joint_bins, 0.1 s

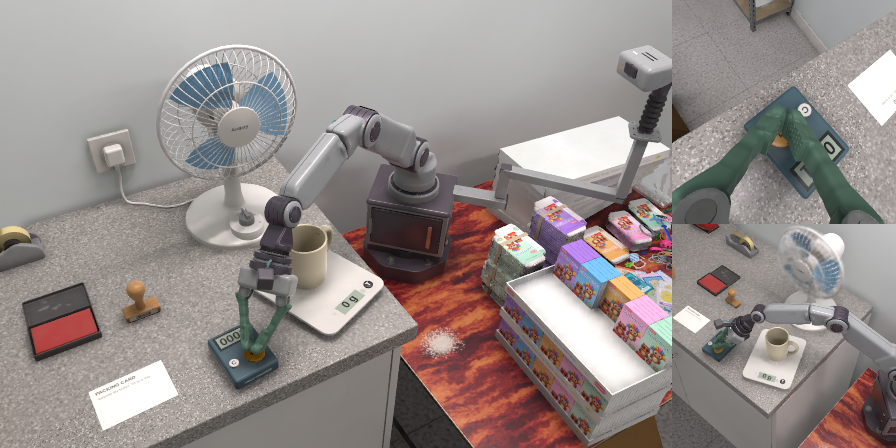R joints 16 46 58 16 35 156, 651 -151 54, 68 -3 -73, -4 -100 0, 0. Camera 1225 142 845, -74 -20 -65, -27 96 1

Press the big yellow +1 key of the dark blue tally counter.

128 128 127 128 129 128 1
